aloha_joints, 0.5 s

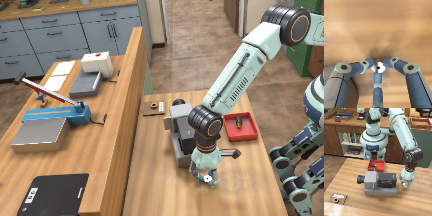R joints -29 51 68 -6 53 -19, 527 309 819, 0 -1 -100, 62 78 0, 21, tips 0 -18 146, 16 9 146, -17 9 146. Torso joints 245. Base. Camera 603 901 1594, 5 -79 -61, -99 4 -13
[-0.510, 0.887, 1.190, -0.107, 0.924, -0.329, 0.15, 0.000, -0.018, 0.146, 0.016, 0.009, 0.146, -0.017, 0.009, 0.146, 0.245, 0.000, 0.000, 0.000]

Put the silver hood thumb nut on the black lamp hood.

[-0.513, 0.845, 1.194, -0.105, 0.961, -0.490, 0.04, 0.000, -0.005, 0.139, -0.001, -0.001, 0.135, 0.000, 0.001, 0.136, 0.245, 0.000, 0.000, 0.000]
